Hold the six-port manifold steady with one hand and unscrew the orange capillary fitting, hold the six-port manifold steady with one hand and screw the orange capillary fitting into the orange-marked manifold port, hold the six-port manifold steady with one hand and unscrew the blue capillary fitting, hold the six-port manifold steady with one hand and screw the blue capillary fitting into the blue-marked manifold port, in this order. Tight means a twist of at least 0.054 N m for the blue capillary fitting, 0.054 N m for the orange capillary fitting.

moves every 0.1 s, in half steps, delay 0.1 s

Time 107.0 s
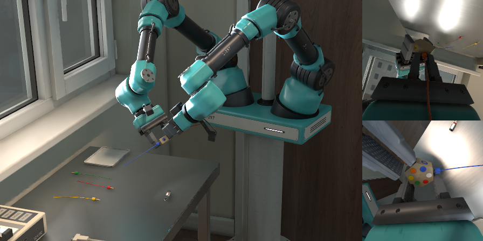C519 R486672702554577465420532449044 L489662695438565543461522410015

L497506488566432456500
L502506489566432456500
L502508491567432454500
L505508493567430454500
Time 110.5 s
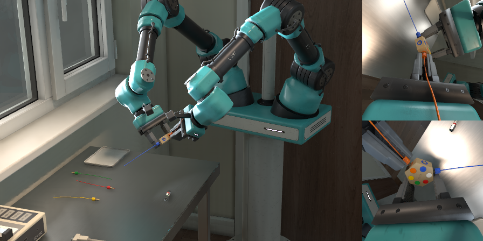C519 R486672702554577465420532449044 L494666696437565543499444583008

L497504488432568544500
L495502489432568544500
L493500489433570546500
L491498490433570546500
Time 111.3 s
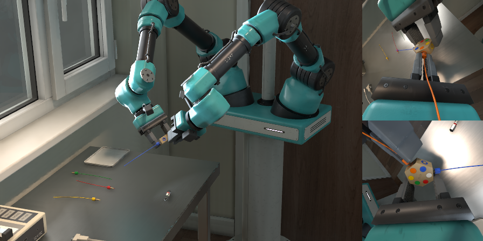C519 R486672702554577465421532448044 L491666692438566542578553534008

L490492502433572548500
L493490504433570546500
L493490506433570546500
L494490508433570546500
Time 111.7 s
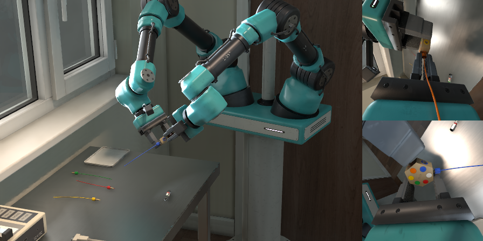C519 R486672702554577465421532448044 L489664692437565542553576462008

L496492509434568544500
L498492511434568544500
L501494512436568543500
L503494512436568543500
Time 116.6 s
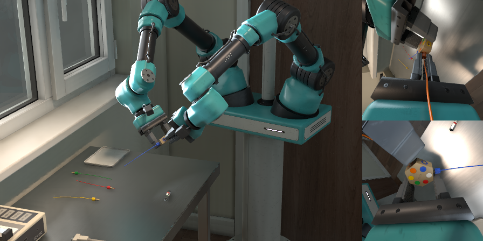C519 R486672702554577465420532449044 L490665692437565543568572489008

L493490506434566544500
L495492507434566544500
L496492509434568546500
L498494509436568543500
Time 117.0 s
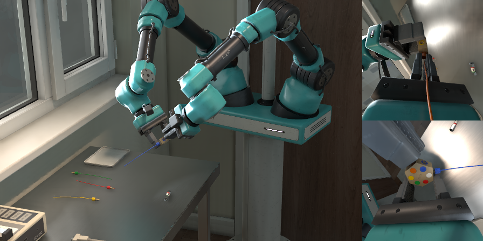C519 R486672702554577465421532448044 L489663693437565542522567429008

L500494510434568544500
L503496512436566543500
L503498512434568544500
L505498511434568544500
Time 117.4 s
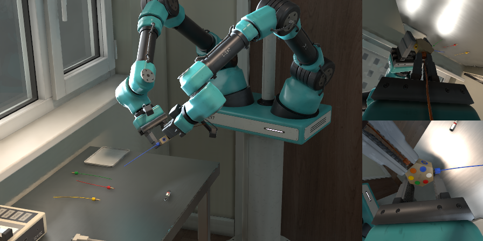C519 R486672702554577465421532448044 L489662695437565543463524410008

L506500509438564543500
L506502507456544531500
L503502503477524515500
L500500502489512507500
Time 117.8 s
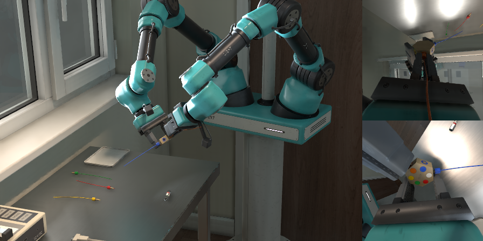C519 R486672702553577465420532449044 L490662697437565542431478431008

hold
hold
hold
L500500500500500500510
L500500500500500500508
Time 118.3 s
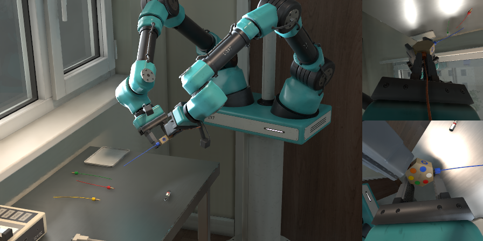C519 R486672702553577465420532449044 L490662697438566543429475434008

hold
hold
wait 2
L503498497500500500522
L507492494
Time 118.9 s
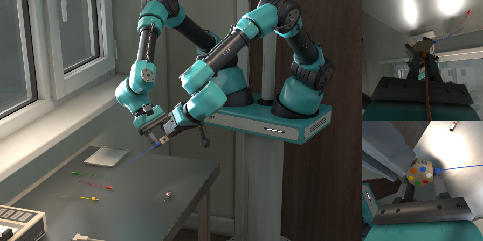C519 R486672702554577465420532449044 L490662697438566543429475434016

L517476492
L524458490
L532438487
L540428485
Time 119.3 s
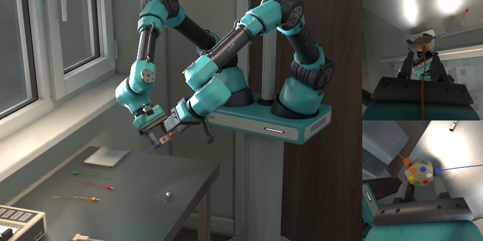C519 R486672702554577465420532449044 L493657695437566542429475434038

L550420478
R500502500502502502500 L553424474504498499500
R500508500509508504500 L549438471511490493500
R500516500516514509500 L539458473518482488500
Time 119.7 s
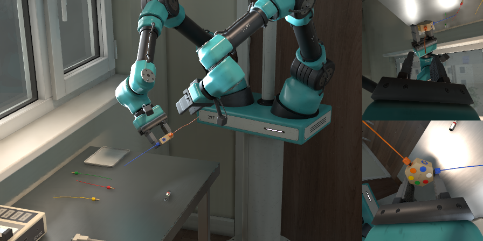C519 R486672702553577465420532449044 L504640691437565542430476433038

R500526500525522513500 L526480478527472482500
R500534500533528517500 L514498482536464478500
R500538500535532521500 L511508483539462475500
R500536500534534523500 L510506481539460473500
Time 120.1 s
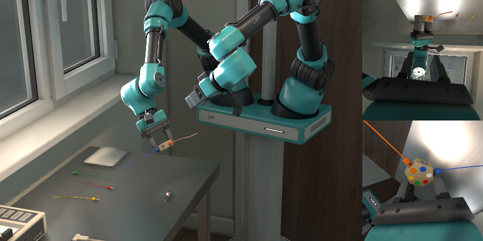C519 R486678702541587473411532468044 L510635686437565543443499418038

R500536500530536524500 L511506483539458473500
R498536500529536526500 L511508483539458475500
R498534500527534527500 L511508483539460475500
R498534500524534525500 L511508483537462475500
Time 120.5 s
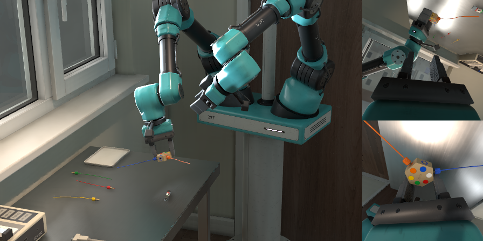C519 R486685702520597487402520500044 L512636682437565542473533409038

R500536500519530522500 L509506484537462475500
R500540500514524517500 L509508484539460473500
R500540502507514511500 L511508483541460472500
R500534500 L511508483541460474500
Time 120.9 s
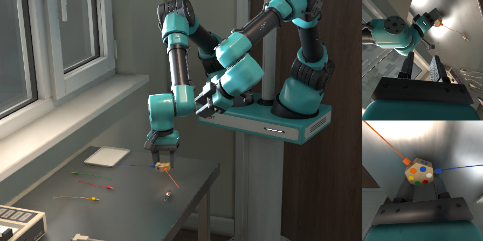C519 R485693702502600499403502523044 L514638678437565542509560421038

R500522500500500502500 L511506483539458475500
R498512500 L511506483539458473500
R500506500 L511506483539460473500
L511508483541460472500
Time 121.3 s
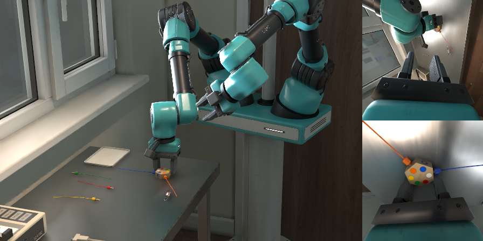C519 R485698702500600500403500525044 L517639675437565542543575450038

L511508483539460475500
L511510483539460475500
L511508483541460472500
L511506483541460472500
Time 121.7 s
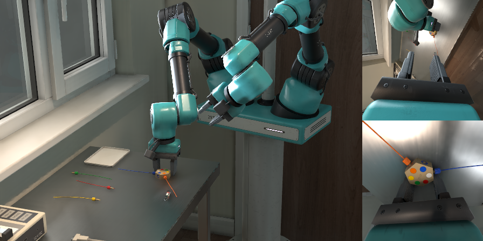C519 R485699702500600500403500525044 L519641671437565543568573490038

L511506483539458473500
L511508483539460473500
L511506483535464476500
L509506486531468481500
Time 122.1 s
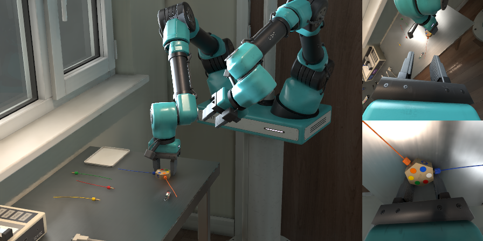C519 R485699702500600500403500525044 L521643667437565543578554533038

L505504493520480487500
R500500500500500500522 L502502498511490493500
L500500500503496497500
hold
